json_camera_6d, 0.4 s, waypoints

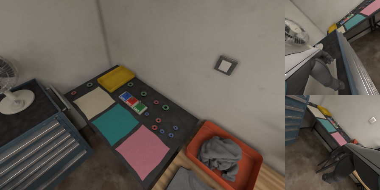R -362 586 448, -1 65 76, 55 -64 54, 60, tips 15 9 124, 21 84 125, 4 84 125. L -881 315 586, -1 64 76, -39 70 -59, 76, tips 15 -1 125, 21 -92 125, 4 -92 125. Base. Camera 903, 1 -65 -76
{"right": {"position": [-0.362, 0.586, 0.448], "rotation": [-0.837, -0.422, 0.348, 0.547, -0.636, 0.545], "gripper": 0.060, "thumb": [0.015, 0.009, 0.124], "index": [0.021, 0.084, 0.125], "middle": [0.004, 0.084, 0.125]}, "left": {"position": [-0.881, 0.315, 0.586], "rotation": [0.919, 0.306, -0.249, -0.394, 0.701, -0.594], "gripper": 0.076, "thumb": [0.015, -0.001, 0.125], "index": [0.021, -0.092, 0.125], "middle": [0.004, -0.092, 0.125]}, "base": [0.000, 0.000, 0.000]}

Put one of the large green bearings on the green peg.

{"right": {"position": [-0.361, 0.586, 0.449], "rotation": [-0.837, -0.423, 0.348, 0.547, -0.634, 0.546], "gripper": 0.060, "thumb": [0.015, 0.009, 0.124], "index": [0.021, 0.084, 0.125], "middle": [0.004, 0.083, 0.124]}, "left": {"position": [-0.880, 0.315, 0.587], "rotation": [0.915, 0.315, -0.253, -0.404, 0.697, -0.593], "gripper": 0.076, "thumb": [0.015, -0.001, 0.125], "index": [0.021, -0.093, 0.126], "middle": [0.004, -0.092, 0.125]}, "base": [0.049, 0.005, -0.034]}
